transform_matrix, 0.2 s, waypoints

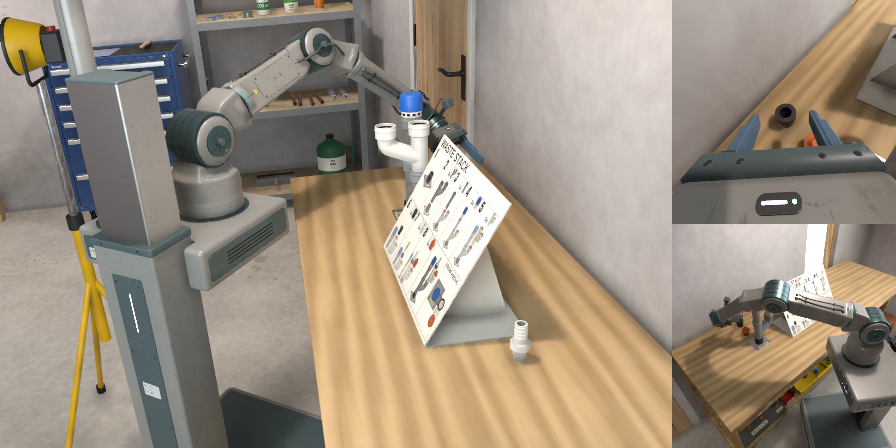R 623 -401 118, -21 -78 -59, -97 25 0, 70. Camera -944 -936 693, 78 48 -41, 49 -87 -7
matrix: -0.150 -0.967 -0.206 0.623 -0.568 0.255 -0.783 -0.401 0.809 0.000 -0.587 0.118; gripper: 0.070

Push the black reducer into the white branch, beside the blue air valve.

matrix: -0.144 -0.969 -0.202 0.623 -0.558 0.248 -0.791 -0.401 0.817 -0.001 -0.577 0.104
